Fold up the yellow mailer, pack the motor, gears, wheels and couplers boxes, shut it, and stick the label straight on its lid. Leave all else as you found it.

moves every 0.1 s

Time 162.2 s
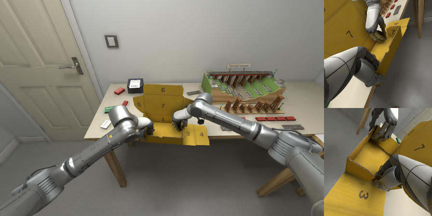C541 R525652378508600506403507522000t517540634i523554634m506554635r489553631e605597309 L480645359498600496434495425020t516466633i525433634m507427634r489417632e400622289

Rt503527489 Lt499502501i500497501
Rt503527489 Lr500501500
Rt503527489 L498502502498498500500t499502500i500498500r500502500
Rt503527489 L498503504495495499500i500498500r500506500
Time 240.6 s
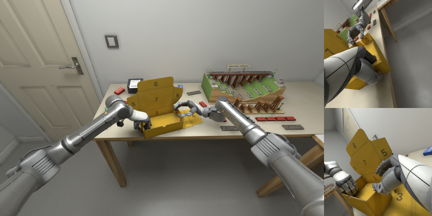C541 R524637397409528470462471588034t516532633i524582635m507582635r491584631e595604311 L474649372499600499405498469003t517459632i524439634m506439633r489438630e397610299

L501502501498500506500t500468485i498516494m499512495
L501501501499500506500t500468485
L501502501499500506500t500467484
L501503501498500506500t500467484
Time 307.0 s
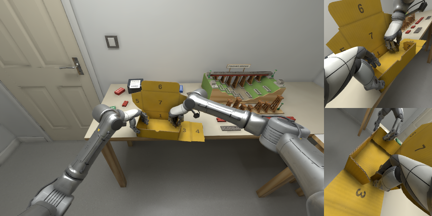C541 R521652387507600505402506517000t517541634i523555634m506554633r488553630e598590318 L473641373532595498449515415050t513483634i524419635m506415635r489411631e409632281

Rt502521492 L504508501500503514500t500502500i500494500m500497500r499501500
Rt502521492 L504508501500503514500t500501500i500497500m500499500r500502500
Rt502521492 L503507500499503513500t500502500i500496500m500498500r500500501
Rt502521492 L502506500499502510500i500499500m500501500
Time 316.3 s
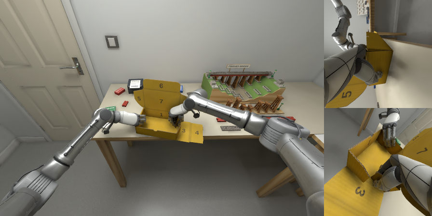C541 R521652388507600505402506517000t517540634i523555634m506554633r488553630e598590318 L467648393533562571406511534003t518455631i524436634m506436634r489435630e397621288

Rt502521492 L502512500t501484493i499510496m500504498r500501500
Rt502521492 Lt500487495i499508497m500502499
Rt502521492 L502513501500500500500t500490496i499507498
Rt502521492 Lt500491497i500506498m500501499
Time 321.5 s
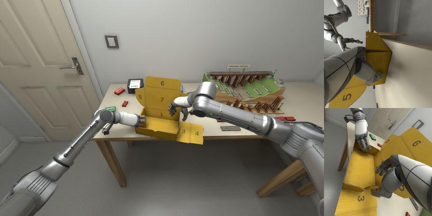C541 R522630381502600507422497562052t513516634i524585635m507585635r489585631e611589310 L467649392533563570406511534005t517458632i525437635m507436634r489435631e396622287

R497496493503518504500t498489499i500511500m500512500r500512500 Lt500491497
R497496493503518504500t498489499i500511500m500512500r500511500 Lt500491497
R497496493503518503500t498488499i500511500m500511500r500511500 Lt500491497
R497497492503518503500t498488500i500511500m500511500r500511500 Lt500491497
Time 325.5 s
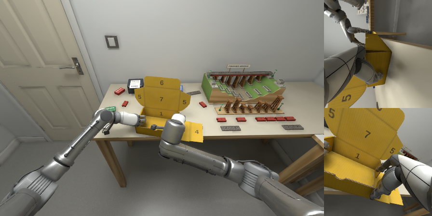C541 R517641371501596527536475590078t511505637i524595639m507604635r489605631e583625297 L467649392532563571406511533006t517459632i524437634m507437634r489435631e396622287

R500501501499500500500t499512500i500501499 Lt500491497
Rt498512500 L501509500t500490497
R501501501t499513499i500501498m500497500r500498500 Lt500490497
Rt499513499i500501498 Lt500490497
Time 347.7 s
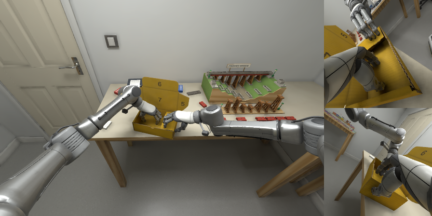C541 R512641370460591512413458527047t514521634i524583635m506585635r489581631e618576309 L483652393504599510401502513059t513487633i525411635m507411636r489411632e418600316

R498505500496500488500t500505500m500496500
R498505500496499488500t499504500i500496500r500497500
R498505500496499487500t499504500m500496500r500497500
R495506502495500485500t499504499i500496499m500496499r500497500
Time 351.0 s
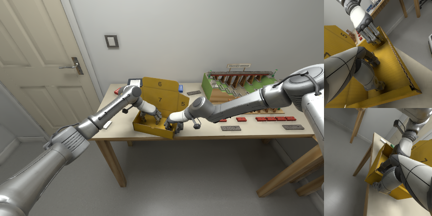C541 R515649370494600502405494529018t516536633i525569635m507570634r489570631e601550325 L483652393503599510401502513059t513486634i525411635m507411636r489411632e419600316

Rt497531486m499489496
Rt497532486i498481493
Rt497533485r500495499 Lt499503500
Rt497534484i498480492m499488495
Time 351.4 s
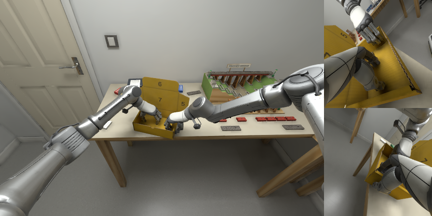C541 R515649370494600502405494529017t516536633i525569635m507570634r489570631e601550325 L483652393503599510401502513059t513486634i525411635m507411636r489411632e419600316

Rt497535484
Rt496534484r500495498 Li502497500
Rt496534484i497482493r500495499 Lt499503501
R498501499500500501500t496533484i497483494m500490496
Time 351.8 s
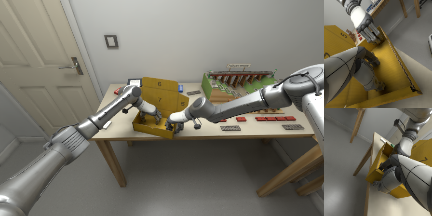C541 R516649370494600502405494529006t517541632i525562632m506563632r489565629e601550325 L483652393503599510401502513059t512487634i525412635m507411636r489411632e418600316

Rt495531485m500492498
Rt495529486r500498500
Rt494530486m500493498 Lt500502500i502495501
Rt494531485i498486495m500493497r500497499
R496500500499500499500t494531485m500493497 Lt500502499i501495501
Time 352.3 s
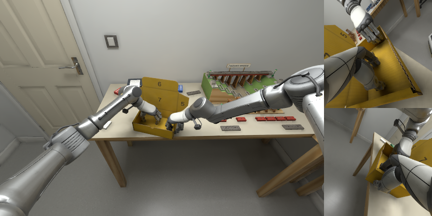C541 R516649370494600502405494529004t517542632i524561633m507562633r489563630e601550325 L483652393503599510401501513059t512487635i525412635m507411636r489411632e418600316

R495501500499500497500t494531485
R495502500499500496500t493531484 Li501494501
R495502500498499495500t493532484
R494503500498499495500t493532484
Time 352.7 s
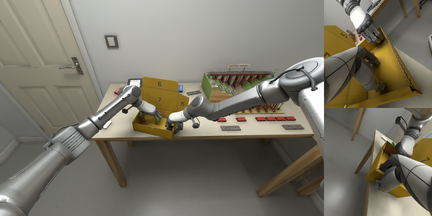C541 R516649370500600500404500529004t517541632i524560633m507561632r489563629e596545327 L483652393504599510401502513060t512488634i525412636m507411636r489411632e418600316

R494503500498500495500t493532484 Li502494500
R495504500498500494500t493532484m499494498 Lt500501500
R495504500498500494500t493533484i498488495
R495504500498500494500t493533484
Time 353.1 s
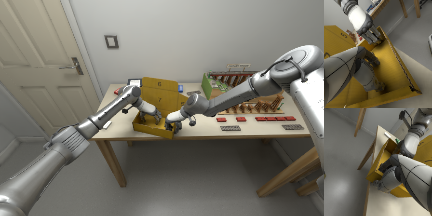C541 R516649370508600497405509529004t517541632i524560633m506561632r489562629e588539330 L483652393504599510401502513060t512488634i525412635m507411636r489411632e418600317

R495505500498500494500t493533484e479496506
R495505500498499494500t493533483 Lt500500501
R495505500498499494500t493534483m500495498
R496506500498500495500t493534483
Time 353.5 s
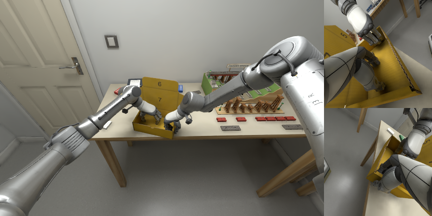C541 R515649371517598495406518529004t517540632i524560633m506560632r489562629e580535332 L483652393503599510401502513060t512487634i525411635m507411636r489411632e418600317

R496505500499500497500t493534483
Rt496521491i500493497m500497499
R496504500500500501500t499504499i500499500m500499500
R496503500500500503500t500499500i500501500m500501500r500501500
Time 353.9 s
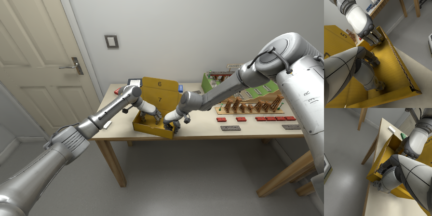C541 R515649371520598494407521529005t517539633i524559633m506560632r489561629e578534332 L483652393503599511401501513060t512487634i525411635m507411636r489411632e419600317

R496503500501500503500 Lt500501500
R496501499501500503500t500501499i500502500m500502500r500502500
R496499499500500503500i500502500m500502500r500502500
R496498499500499504500t500500499i500505501m500505501r500505500
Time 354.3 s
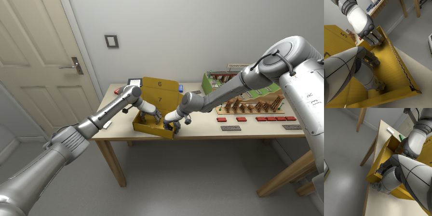C541 R515650370516599495406517529012t516534633i524561633m506562632r489563629e581535331 L483652392503599510401501513060t512487634i525411635m507411636r489411632e418600316

R495498499501499504500t499495500i500510502m500509502r500509501
R496498499501500503500t499495500i501510502m500509502r500509502
R497498499501500503500t499496500m500507502
R498498499t500497500r500503501 Li502496501
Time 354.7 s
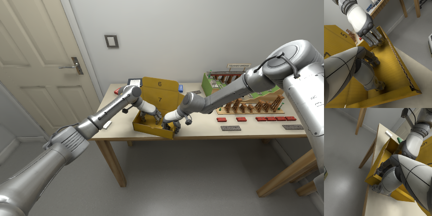C541 R513649370511599497405512529028t515527634i524571635m506571634r489573631e584538331 L483652392503599510401501513059t512487634i525411635m507411636r489411632e419600316

R499499500500500501500i500502500m500502501 Lt500501500
R499500500t500501500
Lt500501499
hold
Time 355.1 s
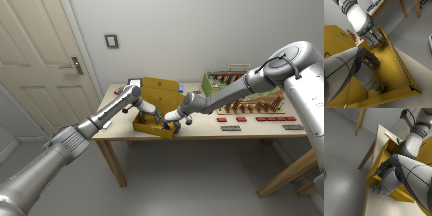C541 R513649370511599497405511529031t515526634i524573635m506573635r489574631e585538331 L483652392503599510401502513060t512487634i525411636m507411636r489411632e419600316

Rt500502500
hold
R501500499t500503500
hold
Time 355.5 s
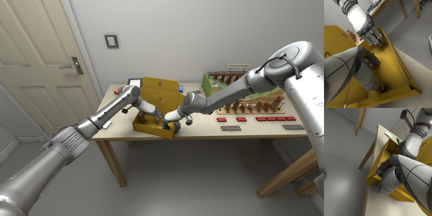C541 R513649370510599497405511529030t515527634i524573635m506573635r489574631e585538330 L483652392504599510401503513060t512487633i525411636m507411636r489411632e419600316

Lt500501501i501497500
hold
hold
R501500500500500501500t500500501i500499500m500498500r499498500 L499496498
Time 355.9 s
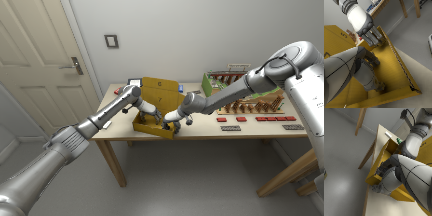C541 R513649370510599497405511529030t515528634i524573635m506573635r489574631e585538330 L483652392503599510401502513060t512488634i525411635m507411636r489411632e418600316

R502500500t500499500i500497500m500496500r499496500 L499482498
R503499499500500501500m500495500 L498466497t500499500i500499500
R503497498501500502500i500497500m500495500r500496500 L497456494i499502500
R503498497i500497500m500495500r500496500 L495453493i499503500
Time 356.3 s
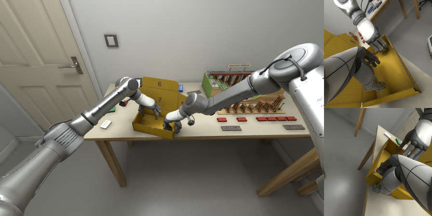C541 R515649370508600497405508529026t515527634i524570635m506568635r488569631e588539329 L482637390502599511401501513061t512488634i525409636m507411636r489411632e414597316

R503499498501500501500i500497500m500495500r500496500 L496456494
R503499500i500497500m500495500r500496500 L497473496
R503500500500500501500i500497500m500495500r500496500
R503500499500500502500i500497500m500495500r500496500
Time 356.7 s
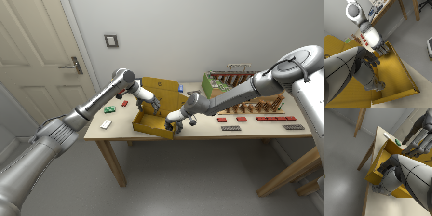C541 R516649370506600498405507529021t515527634i524566635m506562635r488564631e591540328 L481628389502599510401501513060t512487634i525411636m507411636r489411632e411593317

R503499499i500497500m500495500r500496500 L500500499
Ri500497500m500499500r500496500
Ri500497500m500501500r500496500 L498498496500499500500t500502500i500498500m499498500r500498500
R502499502500498500500i500496500r500496500 L487494486500493497500t499505500i500495500m499494500r500494500e480505489
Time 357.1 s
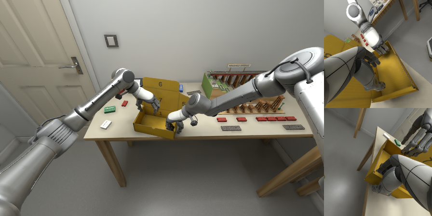C541 R516648370505600498404506529019t515527634i524563635m506560635r488559631e592541327 L480627388502599510401501512061t512488634i525410636m507411636r489410632e410593317

R504499505500495500500r500496500 L476489474499487495500t499506500i500494500m500494500r500494500
R503499506500494500500i500496500 L471487468499484494500
R504500506500493500500i500496500 L471487468499484493500
R505499507501493500500i500496500 L471487468499484493500
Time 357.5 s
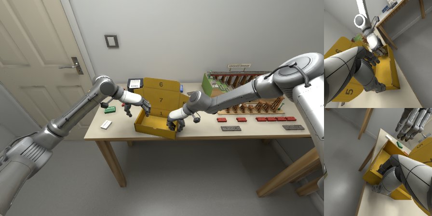C541 R518649373506600498402506520017t515527634i525559635m506561635r488556631e593544328 L470623377508599511401509491072t511493634i525405636m507405636r489405632e393600304

R505500507501494500500i500496500 L471487468499484494500
R505500507500494500500t501513498i499496499m500496499 L472486468499484494500
R505499507500494500500t503527493i498489495m500492497 L472486468498484494500
R504499507500494500500t505540484i496482490m499488494 L472487468498484494500
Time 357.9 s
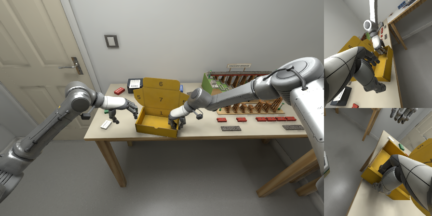C541 R520649376506600499401506511007t516534633i524556635m506557634r488556631e593547328 L457617363514598512407518467072t511493634i525405636m507405636r489405632e377604286

R504499506500493500500t504537483i496478488m499490495r500497500 L472487468499484494500e478510458
R505499506500493500500t504536483i494475487m499489495 L472487468499483494500
R505499506500494500500t503528489i495481491m500491496 L474488470499485494500
Rt501510497i499493497m500497498r500499499 L484493481499491497500
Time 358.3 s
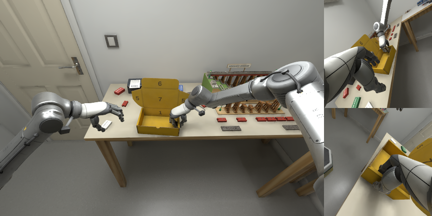C541 R522649380505600500400505501004t516536633i525556635m506555634r488555632e592550329 L444611349521597516421526444072t511493634i525405636m507405636r489405632e368608267

R501500501500499500500t500500499i501501500m500501500r500501499 L495498494499497499500
Rt500500499r500502499
Rt500500499i500501500m500501500r500502500
R501499498t500501500i500501500m500502500r500503500
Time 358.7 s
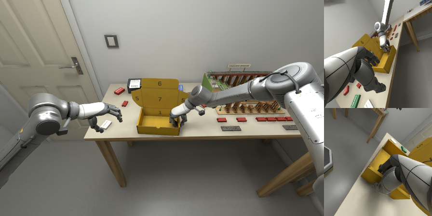C541 R522649380505600499400505500008t516534633i526558635m506557634r488556631e591550328 L444611349521597515422526443072t511493634i525405636m507405636r489405632e367608264

Rt500498500i500503499m500504499r500504500
Rt499493500i500510499m500510500r500509500
Rt498488501i500518500m500515501r500513500
Ri499516500m500514501 L501499499
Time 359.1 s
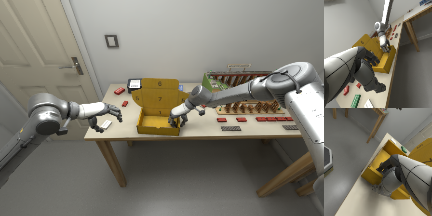C541 R522649380505600499400505500029t514525633i526571635m506569635r488568631e591550329 L444611349521597515422526443072t511493634i525405636m507405636r489405632e367608265

Rt499495501i499509501r500511500
Rt500500501i499502500
Rt500502500
Rt500503500i500499500
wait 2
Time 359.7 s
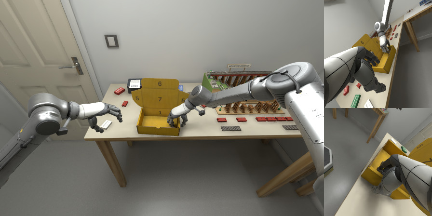C541 R522649380505600499400505500035t514525634i525576635m506575635r488576631e591550329 L444611349521597515422526443072t511493634i525405636m507405636r489405632e367608265

R501497499t500501500
R501482499m501501501
R501467499
R503463501500500503500
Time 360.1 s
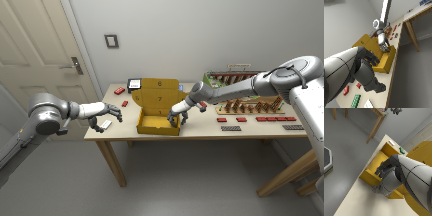C541 R523642380505600500400505500034t514526634i525576635m507576635r488576631e593544328 L444611349521597515422526443072t511493634i525405636m507405636r489405632e367608264

R507469503500500506500
R515482507500500511500
R519494510500500515500
R515501506499500511500
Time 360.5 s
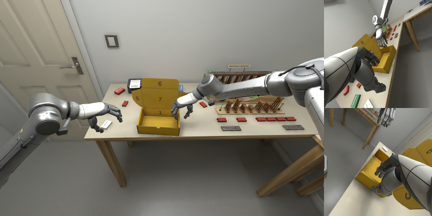C541 R527633384490600500400490500034t514526634i525576635m507576636r488576631e602547324 L444611349521597515422526443072t511493634i525405636m507405636r489405632e367608265

hold
R500499499500500501500
hold
hold
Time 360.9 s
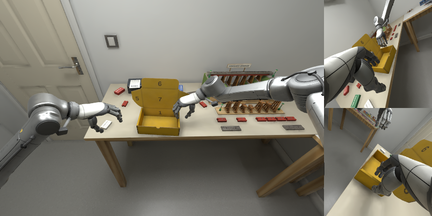C541 R528633384486599499401486500034t514526634i525576635m507576636r488576631e603549323 L444611349521597515422526443072t511493634i525405636m507405636r489405632e367608265

R501500499
R502500499
hold
hold
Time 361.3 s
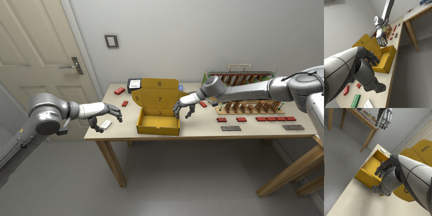C541 R528633384486599499401486500034t514526634i525576635m507576636r488576631e603549323 L444611349521597515422526443072t511493634i525405636m507405636r489405632e367608265

hold
R502500497500502500500
R503500496500505500500
R503501495500506500500
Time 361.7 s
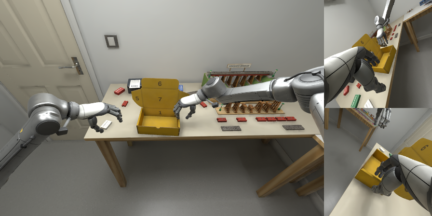C541 R529634383486599500401486505034t514526634i525576635m507576636r488576631e605549322 L444611349521597515422526443072t511493634i525405636m507405636r489405632e367608265

R503501495500505500500
R503504496500503500500
R502507498500502500500
R500509498
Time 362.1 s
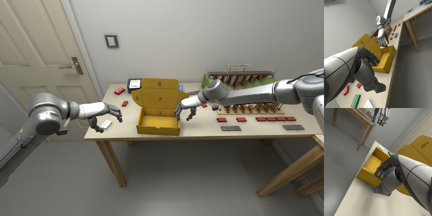C541 R530636383486599500401486509034t514526634i525575635m507576635r488576631e607550321 L444611349521597515422526443072t511493634i525405636m507405636r489405632e367608265

R500510498
R501511498m499500500
R502510498500500499500i500501501
Rm499501501
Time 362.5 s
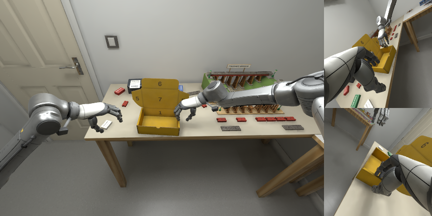C541 R530636383485599501402485510034t514526634i525575635m506576634r488576631e607551322 L444611350521597515422526443072t511493634i525405636m507405636r489405632e367608266

R502509499
Ri500501501
hold
R501507499t500498500i501504501m500503502r501502500
R501497499t499495500i501508501m500507502r501506500
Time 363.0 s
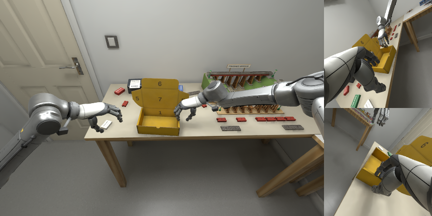C541 R530636383485599501402485509034t514525634i525575635m506576635r488576631e607551322 L444611350521597515422526443072t511493634i525405636m507405636r489405632e367608266

R502485498t499491500i501513500m500512501r500509500
R502473494500501499500t498489500i500512500m500514500r500511500
R505468487501503500500t498489500i499510499m500511499r500511500
R510468479501505501500t499492500m500506500
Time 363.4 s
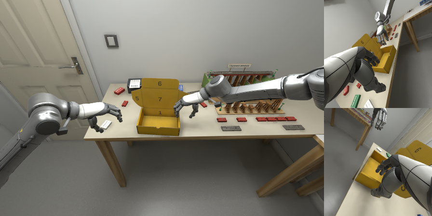C541 R531627380486599502402486512060t513514634i525590636m506591636r489588631e611543318 L444611349521597515422526443072t511493634i525405636m507405636r489405632e367608264

R514468474500507502500m500502500
R516469472500508502500
R514473473500507502500
R508483483500504501500
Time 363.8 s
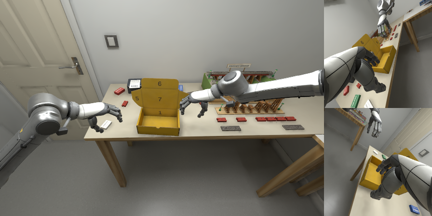C541 R536615370484599504404483521066t512510634i525592635m506593636r489592631e623532307 L444611349521597515422526443072t511493634i525405636m507405636r489405632e367608265

hold
hold
hold
R500499499
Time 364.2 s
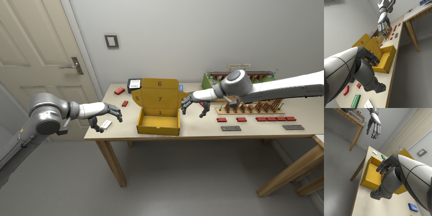C541 R537613368484599504404483523067t512510634i525592635m506593636r489592631e624531306 L444611349521597515422526443072t511493634i525405636m507405636r489405632e367608265

hold
R500498498
R500498498
hold
